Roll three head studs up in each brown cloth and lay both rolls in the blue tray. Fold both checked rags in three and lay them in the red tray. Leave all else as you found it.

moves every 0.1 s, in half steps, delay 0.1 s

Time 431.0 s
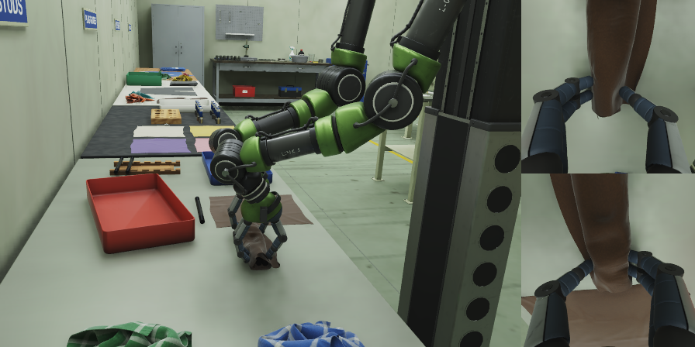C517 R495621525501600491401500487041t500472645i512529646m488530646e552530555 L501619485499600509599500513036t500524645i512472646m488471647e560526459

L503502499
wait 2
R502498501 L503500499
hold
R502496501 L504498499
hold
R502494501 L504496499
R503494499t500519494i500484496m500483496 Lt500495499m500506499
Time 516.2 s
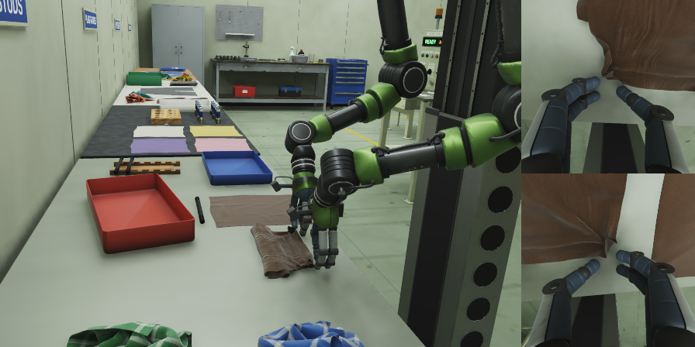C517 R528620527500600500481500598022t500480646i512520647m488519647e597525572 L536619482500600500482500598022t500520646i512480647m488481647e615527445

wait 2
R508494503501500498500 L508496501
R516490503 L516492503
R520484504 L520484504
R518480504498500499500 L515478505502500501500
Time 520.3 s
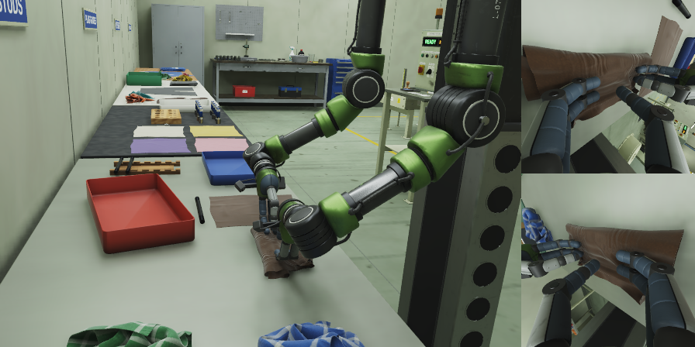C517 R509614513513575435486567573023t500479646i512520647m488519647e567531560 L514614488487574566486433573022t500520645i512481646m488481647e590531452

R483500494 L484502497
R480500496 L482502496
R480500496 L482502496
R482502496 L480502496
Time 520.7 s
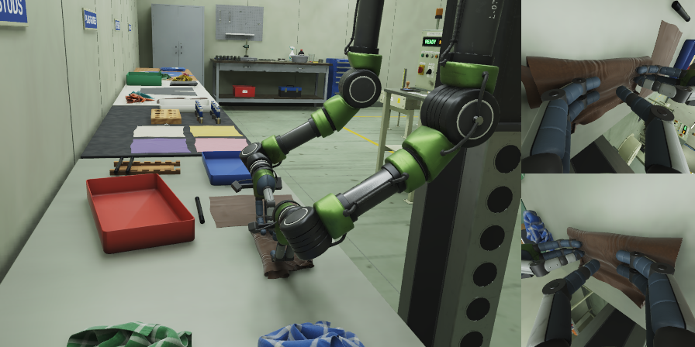C517 R506614512513575435486567573023t500479646i512520647m488519647e564531560 L511615488487574566486433573022t500520645i512481646m488481647e587531451

R482502496 L480502496
R480500496 L480502496
R480500496 L480502496
R480500496 L480502496
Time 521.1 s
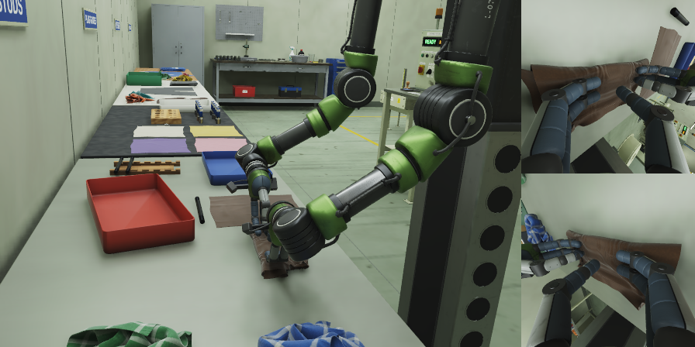C517 R503614511513575435486567573023t500479646i512520647m488519647e561531560 L508615487487574566486433573021t500520645i512481646m488482646e583531451

R480502496 L480502496
R480502496 L480500496i500499501
R480502496 L480500496i500498501
R480502496 L480500496m500498501
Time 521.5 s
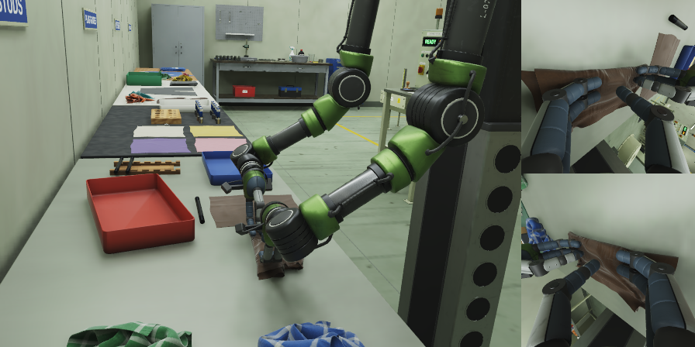C517 R500615510513575435486567573023t500479646i512520647m488519647e558531560 L505615486487574566486433573021t500520645i512482646m488482646e580530450

R478500495 L480500496i500498501
R480500496 L480500496m500497501
R480500496 L480500496
R480500496 L480500496i500500499
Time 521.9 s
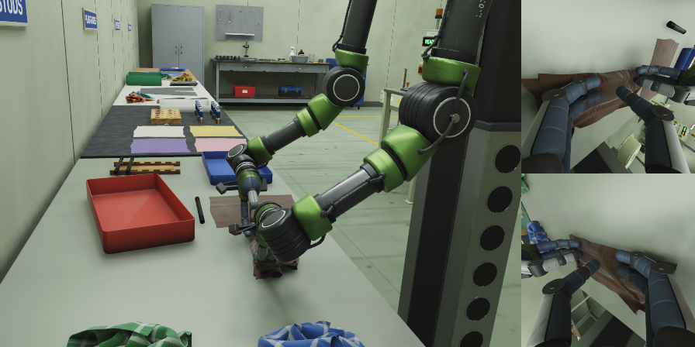C517 R497615510513575435486567573022t500479646i512520647m488518646e554530560 L502615486487574566486433573022t500520645i512480647m488482646e577530449

R480500496 L480500496m500496501
R480500496 L478500495
R480500496 L480500496
R480502496 L480500496m500495501
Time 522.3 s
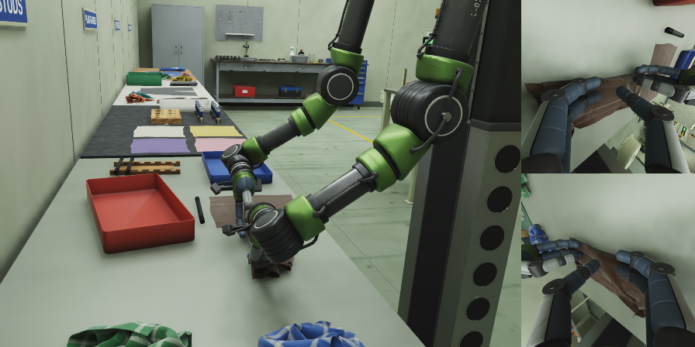C517 R493615509513575435486567573022t500479646i512520647m488519646e550530560 L498615485487574566486433573021t500520645i512481646m488483646e573529449

R480502496 L480500496
R480502496 L482500496m500495501
R489500496 L486500498
Lm500496501
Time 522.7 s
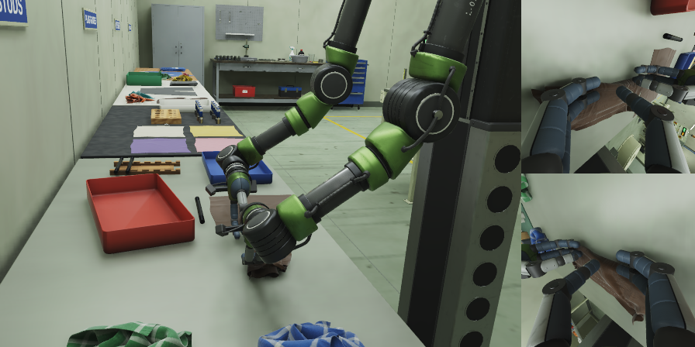C517 R490616508513575435486567573022t500479646i512520647m488519646e545529559 L495615484487574566486433573023t500520645i512481646m488479647e568528448

Lm500501500
Lm500503499
hold
hold
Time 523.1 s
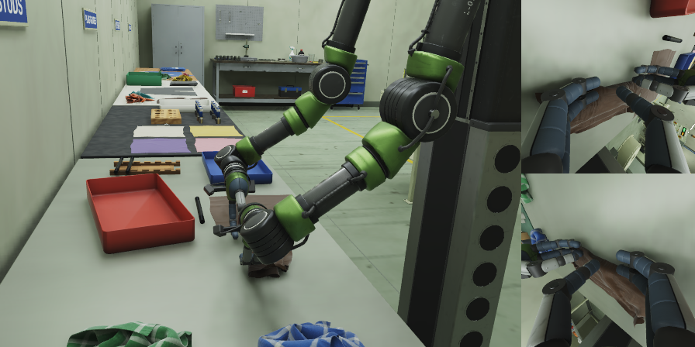C517 R490616508513575435486567573022t500479646i512520647m488519646e545529559 L494615484487574566486433573023t500520645i512481646m488480647e567528448

Lm500501500
R500498500t500496500i500504500m500504500 Lt500505500i500495500m500496500
R498492499t500488500i500512500m500513500 L500492500t500513500i500487500m500487500
R498482499t500487500i500513500m500513500 L498482499t500513500i500487500m500487500
R498474499m500510500 L498474499
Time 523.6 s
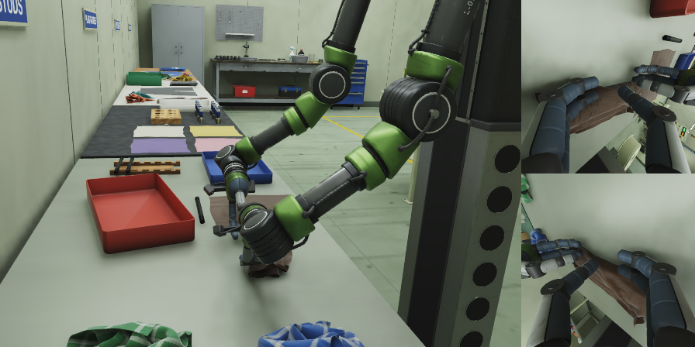C517 R489615508513575435486567573031t500475646i512524647m488523647e545529559 L494615484487574566486433573032t500525645i512476646m488476647e568528448

R500468500 L499468497498500499500
R503470505510502501500 L504470495490502499500
R508472513520504502500 L510472489478504497500
R516476528530508506500 L520478477470506494500
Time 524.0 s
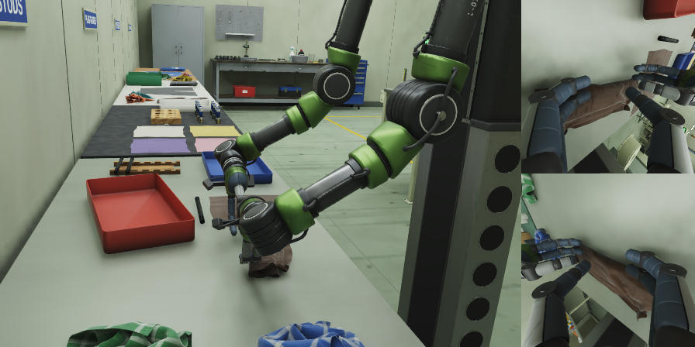C517 R489611508513575435486566574050t500466646i512533647m488533647e549529559 L494611484487575565486434574050t500534645i512467646m488467647e571529448

R527480545534508505500 L531480464466508495500
R536484563536510506500 L544484449464508494500
R543486575534510505500 L551488441464508494500
R543490575530508506500 L551492441468506494500
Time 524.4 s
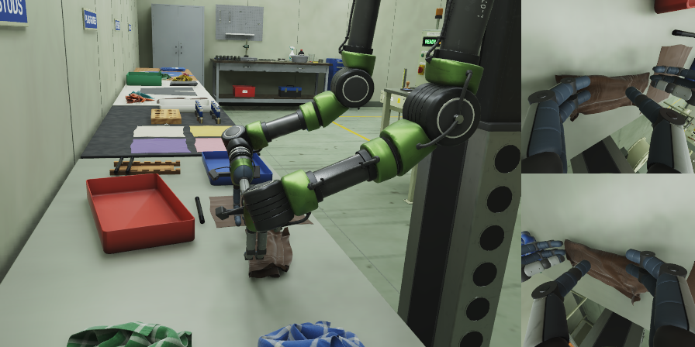C517 R492608514509585449487552584050t500466646i512533647m488533647e562531560 L498608479492585552487448584050t500534645i512467646m488467647e580530450

R537494567524506504500 L544494449474506496500
R525496544516504503500 L530496466
R515498524510502501500 L517498480
hold
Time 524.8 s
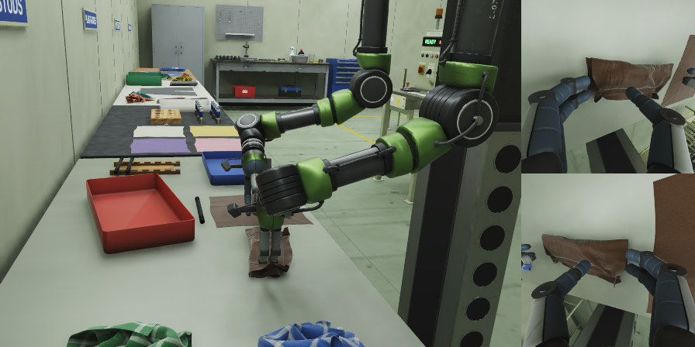C517 R498607525505592461490540591050t500466646i512533647m488533647e573531559 L505607471495592539489461591050t500534645i512467646m488467647e587531451

R503500503 L503500497498500499500
hold
hold
R520502498504500501500t500505500i500495500m500496500 L515500507496500501500t500496500i500504500m500504500
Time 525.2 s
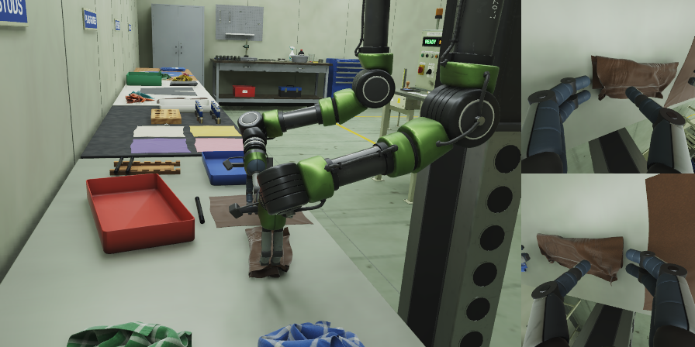C517 R498607526504593463490538592050t500466646i512533647m488533647e574530559 L505608469496593537489463592050t500534645i512467646m488467647e588531452

R539504496510500501500m500495500 L527504513490500499500t500495500i500505500m500505500
R565508494518500502500t500505500i500495500m500495500 L546510521480500498500t500495500m500505500
R583512492527500502500t500504499i500497499 L556516527473500498500i500501500m500502500
R588516489530500504500t500510497i500493498m500493498 L560518528469500498500t500491498i500507499m500507499
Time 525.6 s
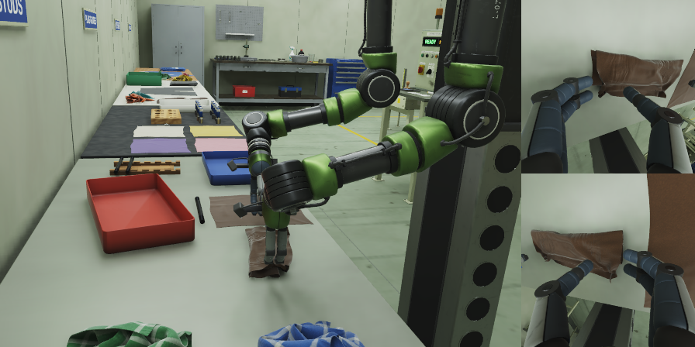C517 R502608526504594467490534594041t500470646i512529647m488529647e579530559 L508608471496594533489467594042t500530645i512471646m488471647e592531452

R582520489532500504500t500501500i500499500m500499500 L554520526467500498500t500497500i500502500m500502500
R564522492532500504500t500498501 L541520522467500498500t500501500m500500501
R545524492532500504500 L528522518469500498500m500498501
R526524492526500504500 L516524514475500498500m500499500
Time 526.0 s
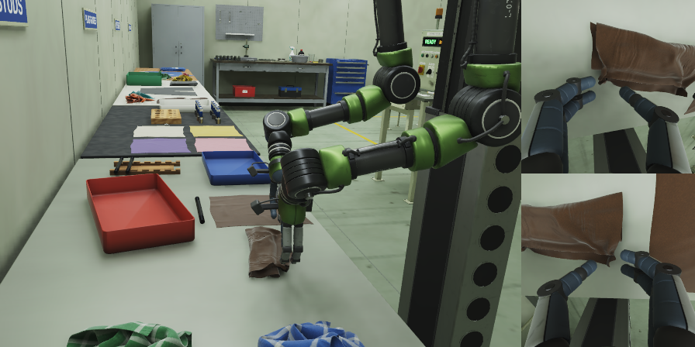C517 R516612525502599485489515598036t500473645i512526646m488526646e592527565 L517612475498599514489486598036t500526645i512474646m488474647e602530452

R515526492518500504500 L507528511482500498500
R506530494514500502500 L502530507486500498500
R504532495510500501500 L501530504490500499500
R501528496508500501500 L501526504492500499500
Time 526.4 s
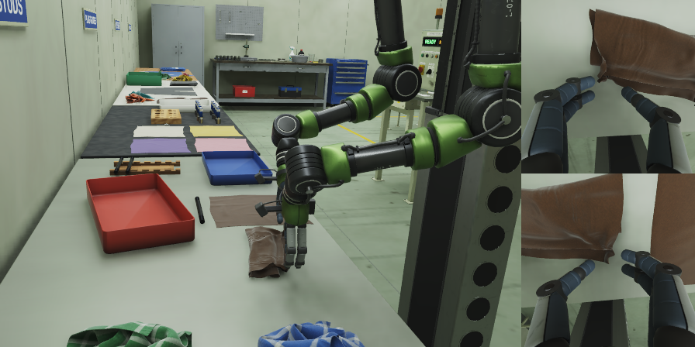C517 R518616524501600495489505599037t500472646i512527647m488527647e592527568 L519616476499600504489496599037t500528645i512473646m488474647e602530451

R501522498506500500500 L501522503494500500500
R503514499
L502508501
hold
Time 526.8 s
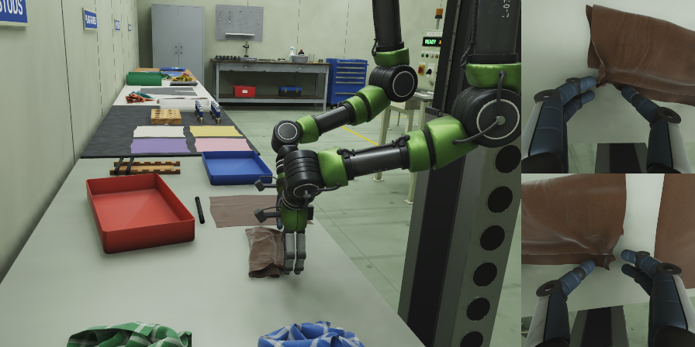C517 R518620523501600500489500599037t500472646i512527647m488527647e589527569 L519620476500600500489500599037t500528645i512473646m488473647e600530451

hold
hold
R502500501t500505500i500496500m500496500 L501500498t500497500i500504500m500504500
R501500503i500495500m500495500 Lt500496500m500505500
R501502503t500506500i500495500m500495500 Lt500496500i500504500m500505500
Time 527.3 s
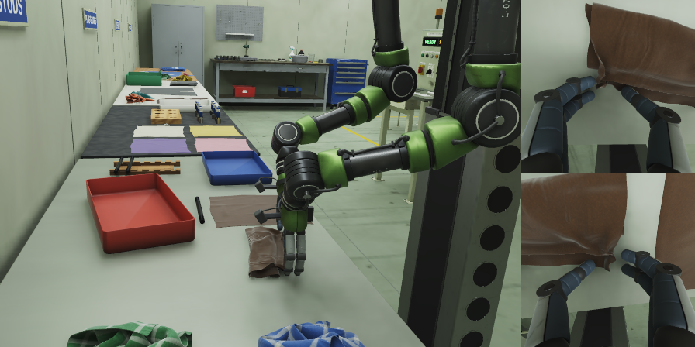C517 R518620523500600500489500599036t500473646i512526647m488526647e589527569 L519620476500600500489500599036t500527645i512474646m488474647e600530451

R501502504t500506500i500495500m500495500 L501500498t500496500i500504500m500505500
Rt500506500i500495500m500495500 L501502496t500496500i500504500m500505500
Rt500506500i500495500m500495500 Lt500496500i500504500m500505500
Rt500506500i500495500m500495500 Lt500496500i500504500m500505500
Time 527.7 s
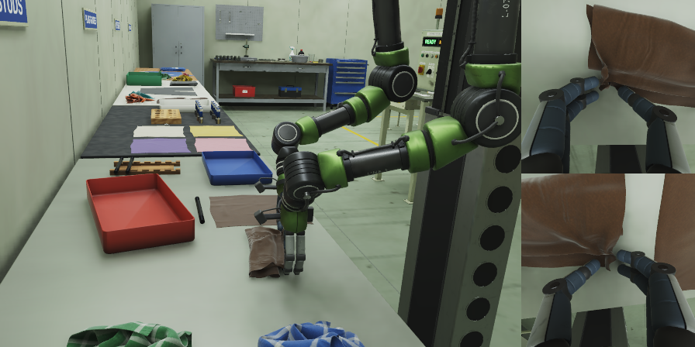C517 R518620524501600500489500599020t500482646i512519647m488519647e589527568 L519620476500600500489500599024t500522645i512480646m488481647e600530451

Rt500506500i500495500m500495500 Lt500496500i500504500m500505500
Rt500506500i500495500m500495500 Lt500496500i500504500m500505500
Rt500506500i500495500m500495500 Lt500496500i500504500m500505500
Rt500506500i500495500m500495500 Lt500496500i500504500m500505500
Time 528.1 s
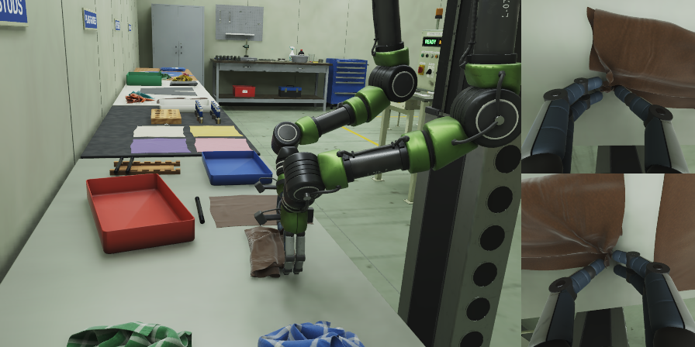C517 R518620524501600500489500599009t500488646i512514647m488514647e589527568 L519620476500600500489500599015t500517645i512484646m488486647e600530451

Rt500506500i500495500m500495500 Lt500496500i500504500m500505500
Rt500506500i500495500m500495500 Lt500496500i500504500m500505500
Rt500506500i500495500m500495500 Lt500496500i500504500m500505500
Ri500494500m500495500 Lt500496500i500504500m500506499
